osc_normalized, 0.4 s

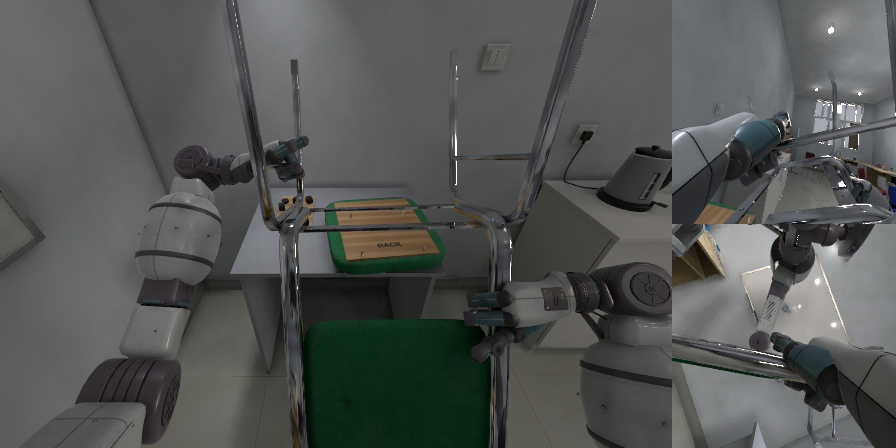R 561 -228 967, 43 66 -61, -42 75 51, 0, tips 85 117 98, 32 60 96, 7 51 70. L 759 65 1116, -45 -77 -44, -50 63 -60, 0, tips 71 -123 96, 32 -57 70, 7 -56 69. Base. Head 0 35. Camera 230 1 1400, 81 0 -58, 0 -100 0

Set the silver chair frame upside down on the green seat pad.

[-0.078, -0.121, -0.546, 0.002, -0.400, 0.005, 1.00, 0.000, 0.000, 0.000, 0.000, 0.000, 0.000, 0.000, 0.000, 0.000, -0.375, -0.126, -0.270, -0.012, -0.408, 0.004, 1.00, 0.000, 0.000, 0.000, 0.000, 0.000, 0.000, 0.000, 0.000, 0.000, 0.000, 0.000, 0.000, 0.000, 0.000]
